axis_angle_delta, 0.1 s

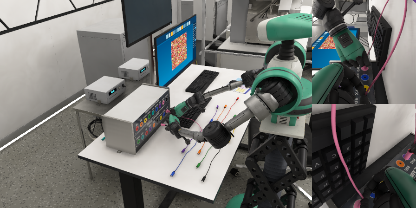R 638 -147 64, 89 -32 -33, 16 89 -44, 0, tips 18 42 104, 19 53 106, 6 45 62, -10 43 56, -22 42 51. L 598 19 65, 79 -26 -56, 11 95 -29, 0, tips 17 -40 107, 19 -53 109, 7 -44 65, -10 -42 58, -21 -41 52. Base. Camera -37 1357 1031, 41 -78 -48, -90 -43 -6

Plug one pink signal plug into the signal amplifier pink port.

right position: 0.8 -0.2 0.2; rotation: -0.06 -0.67 -0.74 0.4; thumb: 0.6 2.7 -2.2; index: 0.7 -2.7 -2.2; middle: 0.0 0.0 0.0; ring: 0.0 0.0 0.0; little: 0.0 0.0 0.0
left position: 0.3 0.0 -0.2; rotation: -0.24 0.97 0.01 0.2; thumb: 0.0 -0.6 -0.3; index: 0.1 0.5 -0.3; middle: 0.0 0.0 0.0; ring: 0.0 0.1 0.1; little: 0.0 0.0 0.0
